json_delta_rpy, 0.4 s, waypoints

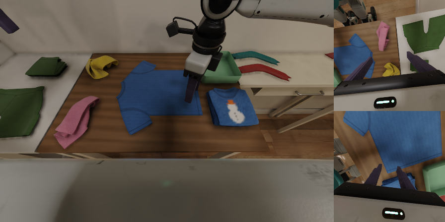R 411 -92 109, 0 0 -100, 88 -47 0, 56. L 419 409 318, 0 0 -100, 0 100 0, 128. Base. Head 0 58. Camera 139 0 423, 53 0 -85, 0 -100 0

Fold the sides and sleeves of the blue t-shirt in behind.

{"right": {"position": {"x": -6.9, "y": -23.9, "z": -34.2}, "rotation": {"roll": 0.0, "pitch": 0.0, "yaw": 14.7}, "grip": 0.32}, "left": {"position": {"x": -0.4, "y": 0.8, "z": 0.4}}, "base": {"forward": -0.2, "left": 0.1, "turn_left": 0.0}}
